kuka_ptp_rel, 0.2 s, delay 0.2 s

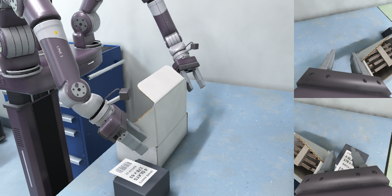R joints 23 17 68 65 -88 -34 -135, 543 -258 161, 61 34 -71, 49 -87 0, 49. L joints 14 30 43 82 -76 -33 -146, 565 188 167, 58 -41 -71, -58 -81 -1, 49. Torso joints 784. Base. Camera 852 -823 571, -41 82 -40, 90 43 -5

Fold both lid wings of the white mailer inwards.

R: PTP_REL {A1 -2.01, A2 -5.39, A3 4.67, A4 2.50, A5 4.67, A6 0.65, A7 -3.43}
R: GRIP(49.9)
L: PTP_REL {A1 -1.98, A2 -4.13, A3 4.15, A4 2.22, A5 5.36, A6 -0.19, A7 -4.20}
L: GRIP(49.6)
